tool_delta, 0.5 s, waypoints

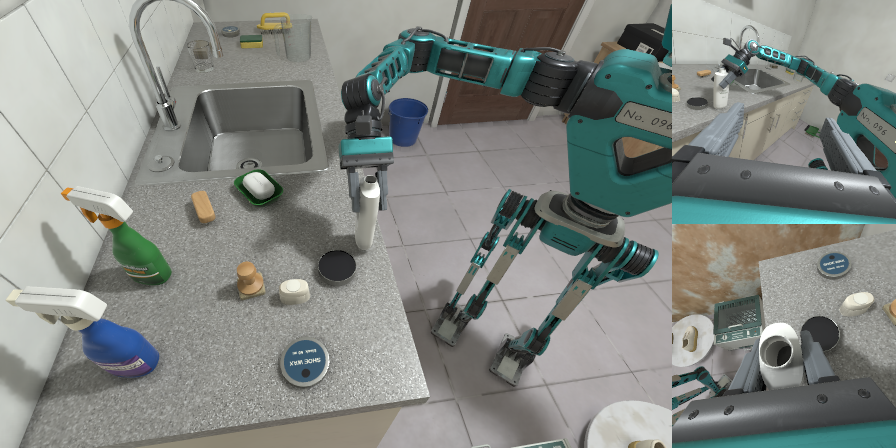R 70 453 453, 9 70 -71, -99 0 -12, 41. L 502 301 296, -62 7 78, 77 -12 63, 94. Camera 587, 1 75 67, 100 -1 0

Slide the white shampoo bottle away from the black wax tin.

R447532445470500529497 L500500500
